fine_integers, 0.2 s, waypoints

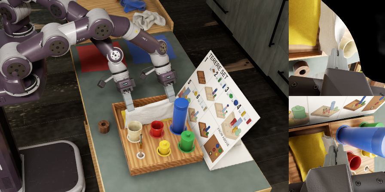R 637 -255 146, 19 -45 -87, 2 -88 47, 7. L 457 -265 144, 15 -57 -81, 2 -82 57, 2. Base. Camera 226 -1248 1158, 21 70 -68, 96 -26 2
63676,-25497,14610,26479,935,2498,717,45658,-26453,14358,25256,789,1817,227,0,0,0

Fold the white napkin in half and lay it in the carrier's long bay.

63687,-26487,14074,26462,931,2517,440,45654,-27454,13738,25226,800,1832,0,-1,-3,-2
